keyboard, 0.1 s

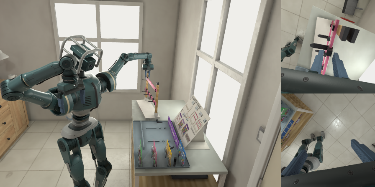R -303 424 844, 0 100 -1, -52 0 -85, 110. L 89 613 1935, 0 100 0, 98 0 21, 23. Base. Camera 933, 1 38 92, 100 -3 0

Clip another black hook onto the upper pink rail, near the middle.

L> a9 r7 s5
